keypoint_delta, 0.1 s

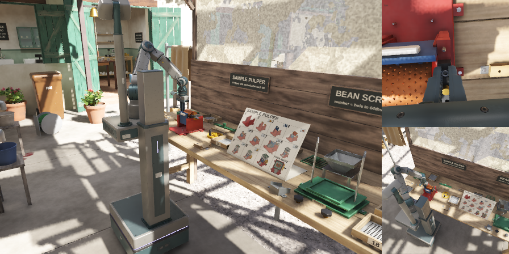R -62 514 1984, -1 100 1, -59 -1 81, 8. Base. Camera 652, 0 31 95, 100 0 0

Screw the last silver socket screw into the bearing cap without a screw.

R500501500494500504506500493 B500500500
